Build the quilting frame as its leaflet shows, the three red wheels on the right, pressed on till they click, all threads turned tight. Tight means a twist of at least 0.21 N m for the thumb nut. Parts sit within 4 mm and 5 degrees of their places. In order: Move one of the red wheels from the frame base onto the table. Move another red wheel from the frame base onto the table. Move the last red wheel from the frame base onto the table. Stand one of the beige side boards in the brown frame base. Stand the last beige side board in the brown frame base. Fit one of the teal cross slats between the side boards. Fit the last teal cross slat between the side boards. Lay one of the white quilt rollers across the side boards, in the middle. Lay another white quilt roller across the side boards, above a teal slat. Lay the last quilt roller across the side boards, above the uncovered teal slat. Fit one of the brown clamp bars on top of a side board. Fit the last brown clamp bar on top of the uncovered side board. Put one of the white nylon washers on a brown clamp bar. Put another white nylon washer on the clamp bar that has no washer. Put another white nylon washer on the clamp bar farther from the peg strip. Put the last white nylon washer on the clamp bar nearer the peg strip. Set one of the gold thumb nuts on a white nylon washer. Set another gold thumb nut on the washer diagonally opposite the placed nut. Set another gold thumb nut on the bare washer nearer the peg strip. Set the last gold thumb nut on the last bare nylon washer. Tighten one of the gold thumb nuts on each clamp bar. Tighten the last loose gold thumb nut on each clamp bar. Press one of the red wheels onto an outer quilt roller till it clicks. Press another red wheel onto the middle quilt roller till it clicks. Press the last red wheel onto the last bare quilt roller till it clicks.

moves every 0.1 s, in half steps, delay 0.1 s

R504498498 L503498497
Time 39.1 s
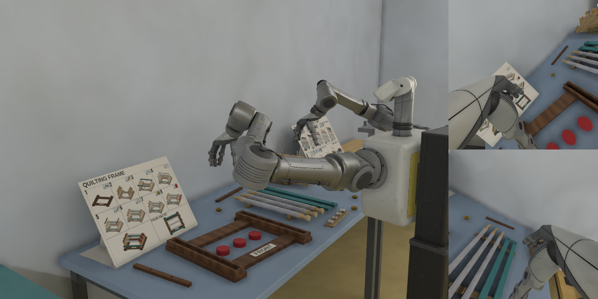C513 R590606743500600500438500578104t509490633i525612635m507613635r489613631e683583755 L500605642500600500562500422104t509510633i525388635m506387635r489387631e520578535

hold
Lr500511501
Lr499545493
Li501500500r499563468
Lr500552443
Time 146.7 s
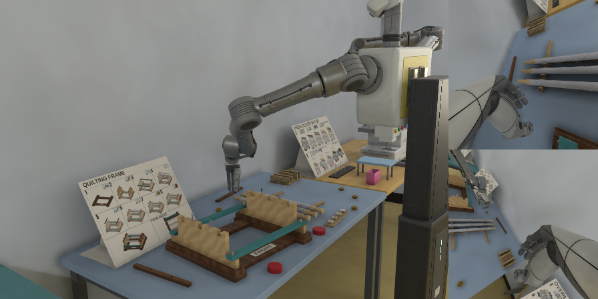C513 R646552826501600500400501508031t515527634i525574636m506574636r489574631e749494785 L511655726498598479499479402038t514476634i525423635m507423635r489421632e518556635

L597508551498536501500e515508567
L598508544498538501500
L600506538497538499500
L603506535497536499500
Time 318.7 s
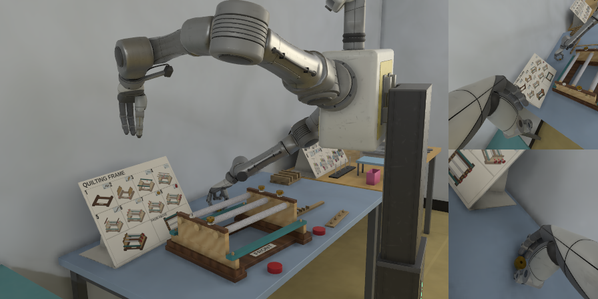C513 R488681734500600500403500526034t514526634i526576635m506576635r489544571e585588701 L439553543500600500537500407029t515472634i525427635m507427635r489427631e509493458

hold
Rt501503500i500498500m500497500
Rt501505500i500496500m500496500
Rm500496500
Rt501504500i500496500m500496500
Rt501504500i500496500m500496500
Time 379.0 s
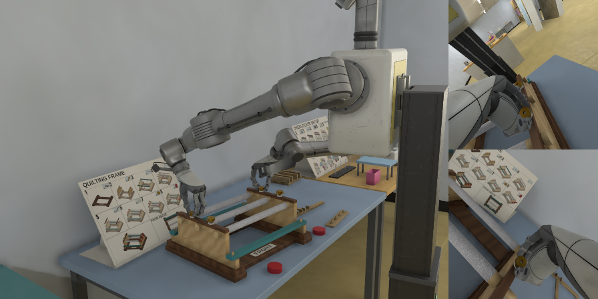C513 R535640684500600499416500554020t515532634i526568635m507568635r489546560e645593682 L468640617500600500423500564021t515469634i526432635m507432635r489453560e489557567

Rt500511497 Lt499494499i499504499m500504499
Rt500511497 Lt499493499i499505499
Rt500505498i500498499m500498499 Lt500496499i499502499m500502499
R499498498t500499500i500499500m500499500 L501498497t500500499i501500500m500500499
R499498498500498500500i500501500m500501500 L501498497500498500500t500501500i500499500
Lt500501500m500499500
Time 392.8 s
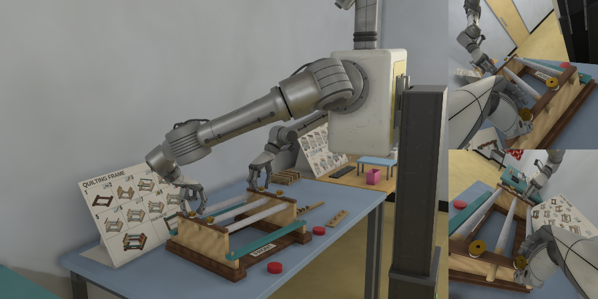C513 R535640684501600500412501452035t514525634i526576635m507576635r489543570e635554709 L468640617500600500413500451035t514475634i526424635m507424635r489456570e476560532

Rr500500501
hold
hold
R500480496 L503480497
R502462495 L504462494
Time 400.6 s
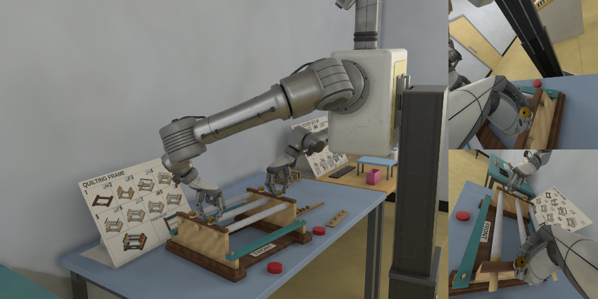C513 R551639667502600498401502484020t515532634i526567636m507568635r489546560e655565699 L484639600500600501400500502020t516468634i526432635m506432635r489453560e473556522

R501498497505608502500t500512497 L502496499498608501500t500490498e515488600
R499498498504608500500t500513496 L502498499498608501500t500489497
R499498498504604500500t500513496 L502498499498604501500t500489497
R500498496504586500500t500512497 L502496499498586501500t500489497
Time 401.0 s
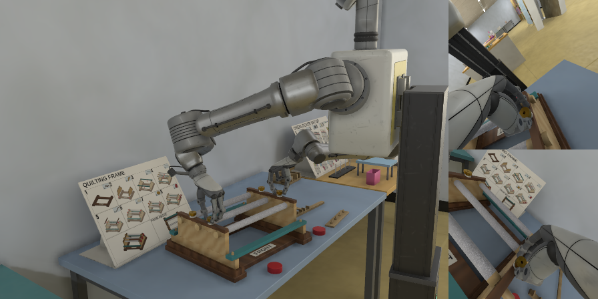C513 R551639667500600498418501557020t515531634i526566636m507568635r489546560e660595674 L484639600501600501429499571020t515468634i526432635m506432635r489453560e475554541

R500498496504564498500t500513497i499496499 L502496499498564501500t500489497e509488537
R500498496503536497500t500513497 L503496497499536503500t500489497
R501498497t500513496 Lt500490497
Rt500513496 L503496497498502501500t500489497
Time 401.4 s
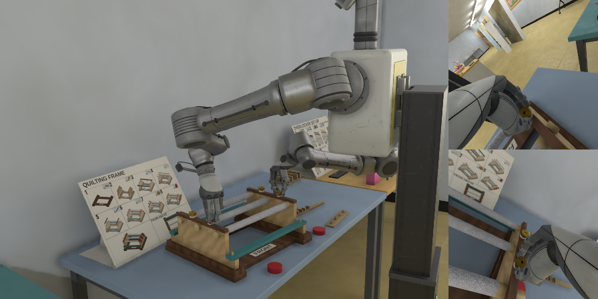C513 R551639667500600499445501583020t515531634i526567636m507568635r489546560e652609656 L484639600501600501460500592020t515468634i526432635m506432635r489453560e477552547

Rt500512497i499495498 Lt500489497
Rt500512497 Lt500489497
Rt500508498i499497499m500497499 L501498497t500492498i499504499m500502499
Rt500503499i500499500m500499499 Lt500498500i500501500m500501500
Rt500499500i500501500m500501500 Lt500501500i500499500m500499500
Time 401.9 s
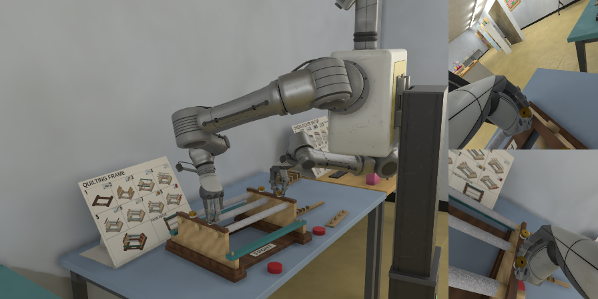C513 R551639667501600499445501584021t515531634i526567636m507569635r489546560e651609656 L484639600501600500461500592021t515469634i526432635m506432635r489453560e477552548

R501498497501498502500 L503498497500498500500
R501500497501492502500i500501500m500501500 L501498497500492500500t500501500i500499500m500499500
R501500497500472500500t500499500i500501500m500501500e518474538 L501498497500472500500i500499500m500499500
R502498499500448500500t500497500i500504500m500503500 L501498497500448500500t500503500i500497500m500496500
R500498500500422500500t499496500m500504500 L502498499501422502500i500497500
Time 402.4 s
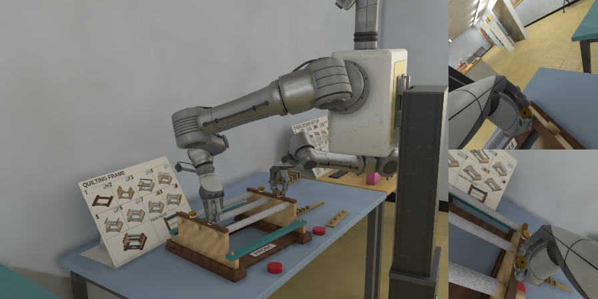C513 R551639667500600500441500581023t515530634i526568636m507570635r489546560e653607659 L484639600501600500457500590024t515471634i526431635m506431635r489453560e477553547

R502498499498404501500t499496499m500503500e545392618 L501500497500404500500i500497500r500501502e487512449
R501496497498394501500t500499500i500503500r500499504 L498498496502396499500i500498500m500498500r500502506
R501496497498392501500t500501500r500497507 L498498496502394499500r500503507
R502496495496392502500r500497507 L500498496502392499500r500502507e488510408
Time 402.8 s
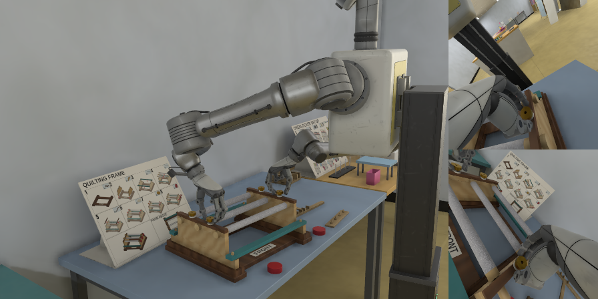C513 R551640667501600501403501525032t514525634i526573635m507574635r489546561e661587682 L484639600499600500410500543030t515473634i526427635m506427635r489454563e475555537

R503496497496394500500r500499506 L500500496502392499500r500501505
R503496501496400500500r500500504 L500498496502398499500
R502496506496404500500r500500503 L500498496504402498500r500500502e499502405
R502494506496406502500 L500498496504404498500
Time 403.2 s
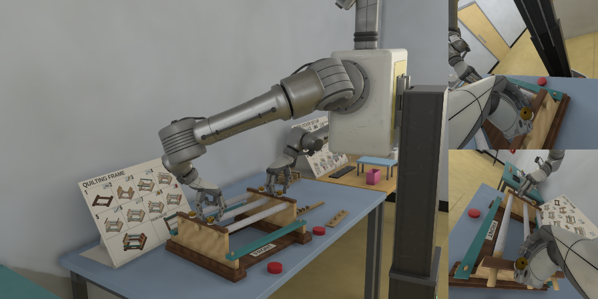C513 R551640666501600502413502452031t515527634i526574635m507574635r489543569e649557705 L484639600499600499405499469031t515473634i526426635m506426635r489456570e473557517

R502494504497408499500 L502500495503406501500
R501492497497404499500 L505500496503404501500e527536413
R501492493497400497500 L506498498504402500500m501500501e549576415
R501494493497396497500 L506498498504398500500
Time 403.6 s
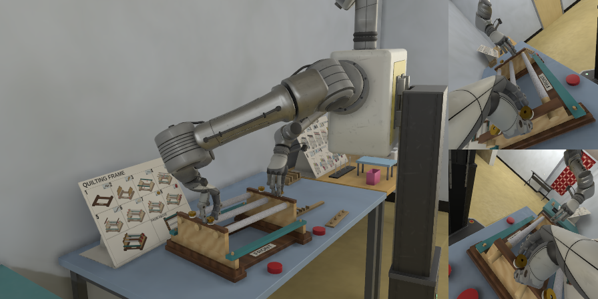C513 R551640668500600502454501411031t515527634i526574635m507574635r489543571e629542713 L483640600499600498439498421031t515473634i526426635m506426635r489456571e475558500

R500496494498394496500 L506498498503396503500
R498498496501392497500 L504498498503392503500
R501498497501392497500 L502498499503392503500
R501498497501392497500 L502500499502392504500
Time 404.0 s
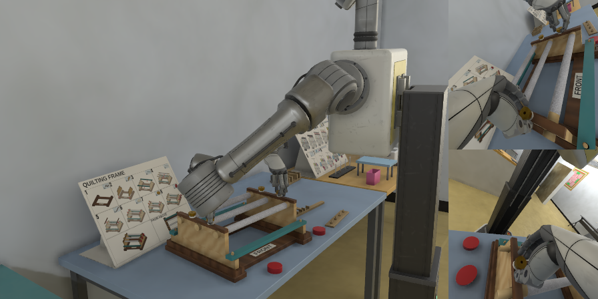C513 R551639667498600500535501406031t515527634i526574635m507574635r489543571e612547712 L484639600501600499518499402031t515473634i526426635m507426636r489456571e491581488

R501498497501392497500 L502500499500392504500
R501498497501392497500e418504480 L502498499499392503500
R501498497503392497500 L504498500497392503500
R499498498504402498500 L504498500497402503500
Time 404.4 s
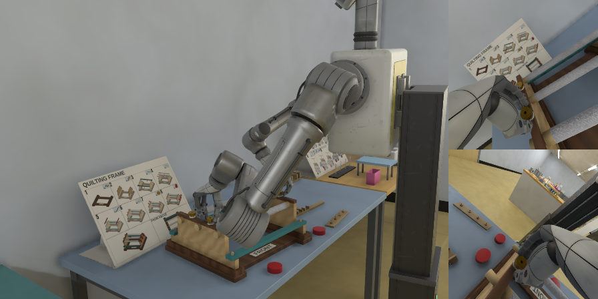C513 R551639667499600499590501457031t515527634i526574635m507574635r489543571e596549708 L484639600502600501581499442031t515473634i526426635m507426636r489456571e512603497

R501498497502422499500 L504498500497420503500
R502498499502448499500 L504498498497448503500e530516561
R503498497502474499500 L504498498497476503500
R500498496
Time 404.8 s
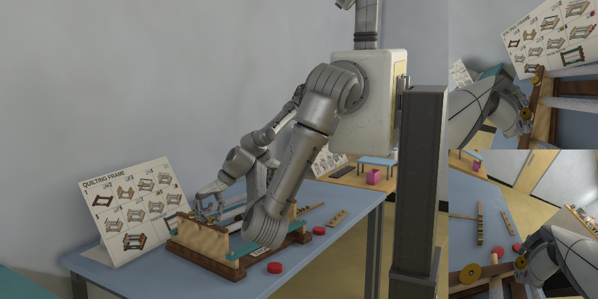C513 R551639667499600499599501513031t515527634i526574635m507574635r489543571e588549705 L484639600501600501600499495031t515473634i526426635m507426636r489456571e524612514

hold
L501498497500500500500
Rt500503500i500496500m500496500 Lt501496500i500504500m500505500
Rt501504500i500495500m500495500 Lt501495500i500505500m500506500
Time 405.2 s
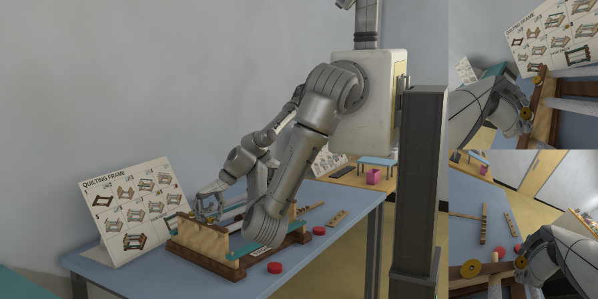C513 R551639667500600500599500516031t515527634i526574635m507574635r489543571e587549705 L484639600500600500600500498031t515473634i526426635m507426636r489456571e524612515

R502498499500502500500t501504500i500495500m500495500 Lt501495500i500505500m500506499
Rt501504500i500495500m500495500 Lt500501500i500505500m500506499
R501498497502502499500t500499500i500494500m500498500 L499498498500502500500t500501500i500505500m500501500
R501498497502502499500t500501500i500499500 Lt500497499i500501499m499502499
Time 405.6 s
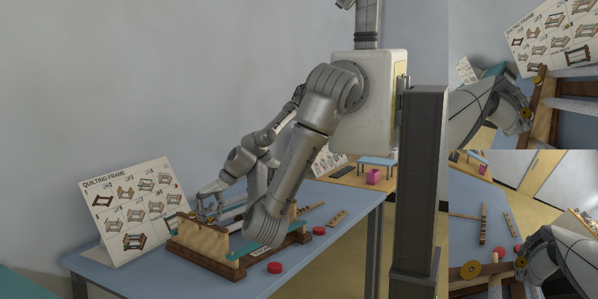C513 R551639667500600500599500515023t515530634i526569636m507569636r489543571e587549705 L484639600500600500600500498023t515470634i526432636m507431636r489456571e524612515

R499498498500502500500t500506499i499498499m500497499r500500499 L502498499500504500500t501491498i499501499m499503498r500500499
R499498498500504500500t501511497i499496498m500495498r500500497 L504498498500504500500t501487497i499503499m500505498r500500497
R501498497500516500500t501508498i499496498m500496498 L501498497500516500500t501491498i499503499m500504498
R501498497500538500500t500506498r500500497 L501498497500536500500t500492498r500500497
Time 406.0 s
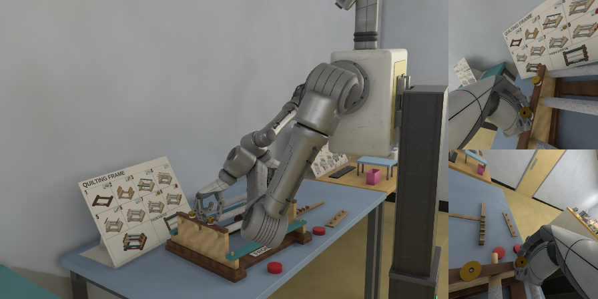C513 R551639667500600500599500514021t515531634i526568636m507568636r489543570e587550705 L484639600500600500600500496021t515470634i526432635m506432635r489456571e524612515

R501498497500562500500t500507498r500500497 L499498498500562500500t500492498r500500497e453472435
R501498497500586500500t500508498r500500497 L499498498502588499500t500491498i500504499m500505499r500500497
R501498497501600502500t500509498i499495499m499495498r500501497 L500496496502602499500t501489497r500500497e418434406
R502498499500606500500t501510498r500501497 L501496497502606499500t501488497m500505498r500499497
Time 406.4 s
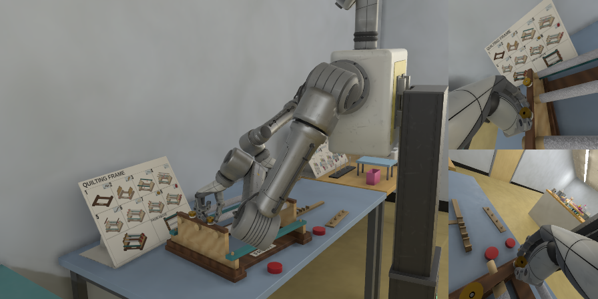C513 R551639667500600500596500472021t515531634i526568635m507568635r489543566e592550707 L484640600500600499590500456021t515470634i525433635m507432635r489456566e516607503

R502498499498608501500t501510498r500501497e570490518 L501498497502606499500t501488497i499504499r500499497
R502498499498608501500t501510497i499494498m500495498 L501496497503608497500t500488497r500499497
R502498499499608503500t500510497r500501498 L501496497503608497500t500488497
R502498499501606502500t500510497 L501498497503606497500t500488497r500499498
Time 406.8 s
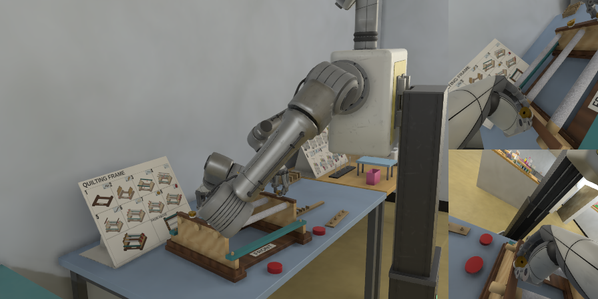C513 R551639667501600501550500413020t515532634i526568635m506568635r489545562e607548711 L484640600499600498534499406020t515469634i526433635m507432635r489455562e497588489

R503498501499604503500t500510498i499494499r500502499e586478508 L499496498503604497500t500488497
R503498501499604503500t500510498 L497496497501602497500t500489497r499498499
R503498501501602502500t500510498 L497496497499600498500t500489497e441410583
R502500499501598502500t500510497e583504491 L499496498499596498500t500489497
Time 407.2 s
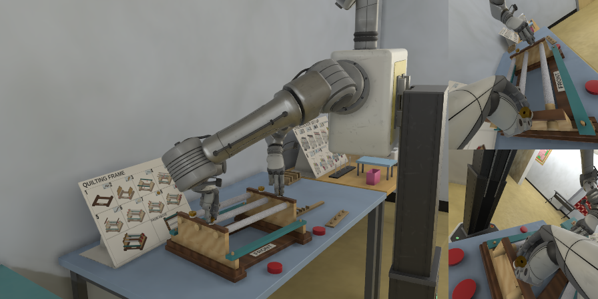C513 R551640667501600501477501403020t516532634i526568636m507568635r489546560e625544713 L484640600498600500460499408020t515469634i526433635m507432635r489454560e477561495

R501498497500594504500t500510497e597538477 L503496501500594496500t500489497
R501498497500592504500t500510498e606576458 L501496502498594496500t500489497
R500498496500592504500t500510498i499494498 L503496501499594498500t500489497
R500500496502596504500t500511497 L502496499499598498500t500489497
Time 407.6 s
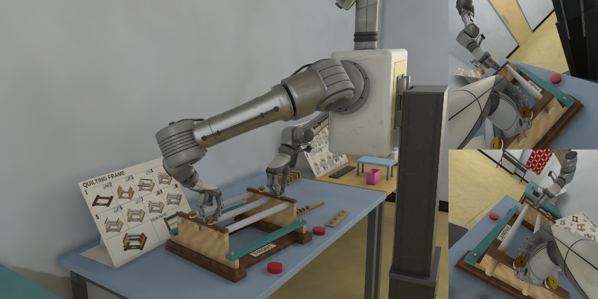C513 R551639667502600500421502439020t515532634i526568636m507567635r489547560e644550708 L484640600499600501411500454020t515469634i526433635m507432635r488453560e473556512

R500500496503602503500t500511497m500496499 L502496499497604499500t500489497
R501498497503608503500t500511497 L502496499498608501500t499489497e511492610
R502498499503610503500t500511497 L502496499498608501500t499489497
R501498497504608500500t500512497 L502496499498608501500t499489497
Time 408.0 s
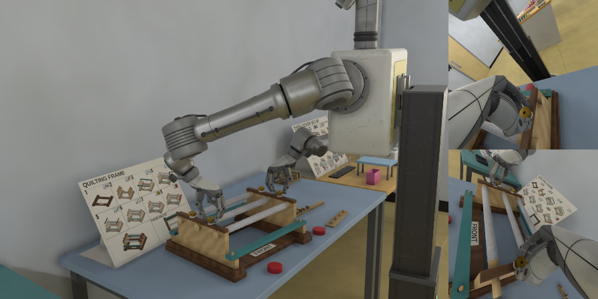C513 R551639667501600498400501506020t515531634i526567635m507567635r489547560e660577690 L484640600500600501403500525020t515469634i526433635m507432635r488453560e474556531

R501498497504606500500t500512497m500497499 L501496497498606501500t499489497e517486577
R500498496504594500500t500511497 L501496497499592503500t499489497
R500498496504574498500t500511497 L501496497499572503500t499489497
R500498496504544498500t500512497 L504496498498544501500t499489497
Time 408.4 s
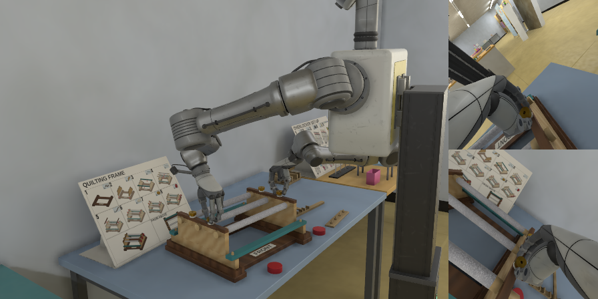C513 R551639667499600498425501566020t515531634i526567635m507567635r489547560e656603664 L484640600501600501438500579020t515469634i526433635m507432635r488453560e476553545

Rt500512497 L504496498t499489497
Rt500511497 Lt499489497
Rt500511497 Lt499489497
Rt500510498i499496499 Lt499491498m500505499
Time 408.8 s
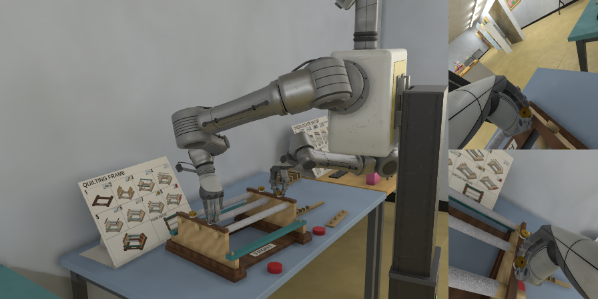C513 R551639667500600500445500584020t515531634i526567635m507567635r489547560e652609657 L484640600501600500461500592021t515469634i526433635m507432635r488453560e477553548

Rt500504499i500498499m500499499 Lt500496499i500502499m500502499
Rt500499500i500501500m500501500 Lt500501500i500499500m500499500
R501500497500498500500 L501498497
R501500497500496500500i500501500m500501500 L501498497501496502500i500499500m500499500
R501500497500480500500t500499500i500501500m500501500 L501498497501478502500t500501500i500499500m500499500
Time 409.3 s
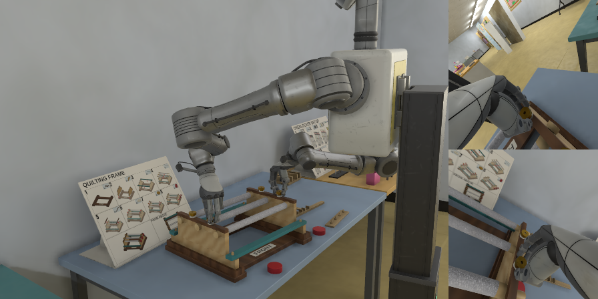C513 R551639667500600500444500583023t515529634i526568635m507568635r489547560e651609657 L484639600501600500460500592024t515471634i526432635m507431636r488453560e477552548

R501498497500458500500t500498500i500502500m500503500 L501498497500456500500t500502500i500497500m500498500
R501498497500430500500t499496500i500504500m500504500e545430587 L501498497500430500500t500503500i500497500m500497500e494508474
R502498499500406500500t500498500 L501500497500408500500t500502500
R502496499498396501500i500503500m500503500r500498505 L501498497502398499500t500501500i500497500m500497500r500502504
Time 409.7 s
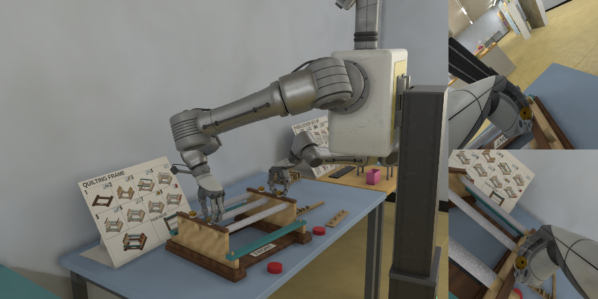C513 R551640667501600501418500557029t515527634i526572635m507572635r489547560e657601667 L484639600499600500429500570029t515473634i526429635m507428636r488453560e476554544

R501496497496392502500t500501500r500497507 L501498497501394497500t500499500r501503507e486512424
R501496497496392502500r500497507 L498498496502392499500r501503507
R501496497496394502500r500499505 L498500494502392499500r500501506
R502494499496398500500r500500504 L500498494502398499500r500500504e493506401
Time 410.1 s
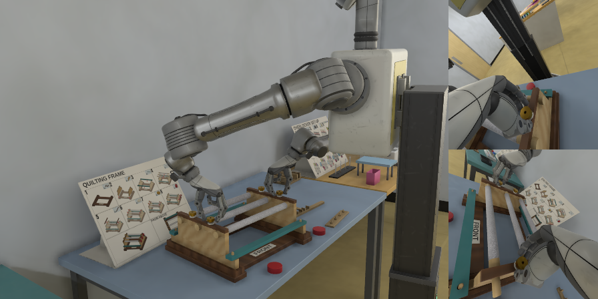C513 R551640667501600501400501493031t515527634i526574635m507574635r489544567e659574692 L484639601499600499401499511031t515473634i526426635m507426636r489456566e473556529

R502494504496404500500 L500498496502402499500r500500503
R502494506497408499500 L501498497504406498500t500501500
R502496506497412499500 L500500496504410500500e505498418
R502494499497410499500 L502500495503410501500e513508421
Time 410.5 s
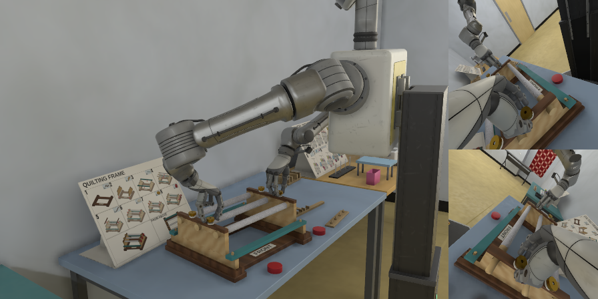C513 R551640667500600501435501424031t515527634i526574635m507574635r489544571e640547710 L484640600500600499423499437031t515473634i526426635m507426636r489456571e473556510

R500492494497406499500 L505498496503406501500e535552418
R500492494497400499500 L506498498504400500500
R500494496498394496500 L506498498503396501500e580620432
R500496496498392496500 L504498498503394503500
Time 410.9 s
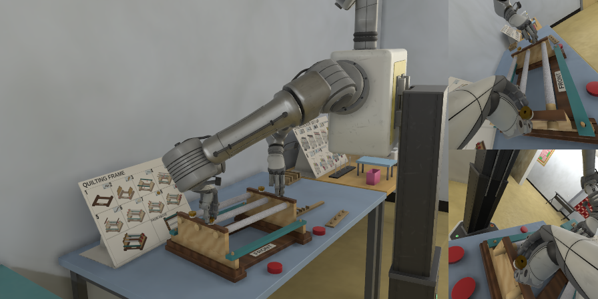C513 R551640667499600501488501401031t515527634i526574635m507574635r489544571e623543713 L484640600500600498472498404031t515473634i526426635m507426636r489456571e479565493

R498498496500392496500 L502500499503392503500
R499498498501394497500 L502498499502392504500
R502498499501392497500 L504498498500392504500
R501498497501392497500e413510478 L504498498500392504500
